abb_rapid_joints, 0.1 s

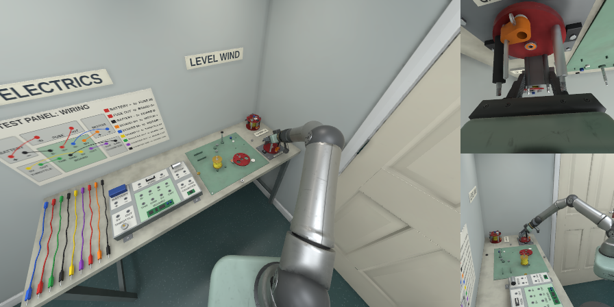R joints 20 59 10 72 67 28 78, 809 -73 68, 66 37 -65, -49 87 0, 50. Torso joints 530. Head 2 45. Camera 13 153 720, 70 3 -71, 4 -100 0
MoveAbsJ [19.7,59.2,9.8,72.4,67.1,27.5,77.7], vmax, fine, tool0;
g_MoveTo 50.3;
Set_torso [530.1];
Set_head [2.2,45.4];

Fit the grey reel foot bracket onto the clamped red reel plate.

g_MoveTo 65.3;
